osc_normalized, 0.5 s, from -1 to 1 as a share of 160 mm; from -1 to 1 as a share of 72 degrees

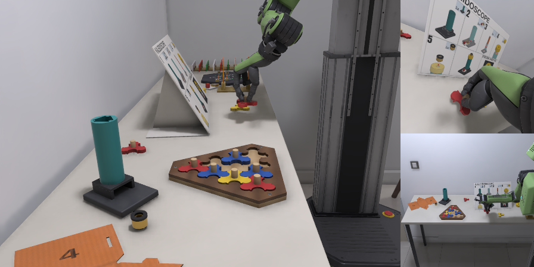R 309 -458 79, -1 -4 -100, -53 -85 4, 5, tips 15 35 124, 24 55 125, 6 57 125, -10 42 57. Base. Camera 1328 -486 344, -93 -10 -35, -9 99 -4

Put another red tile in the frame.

[0.478, 0.008, 0.045, 0.076, -0.003, 0.329, 1.00, 0.000, 0.000, 0.000, 0.000, 0.000, 0.000, 0.000, 0.000, 0.000, 0.000, 0.000, 0.000, 0.000, 0.000, 0.000]
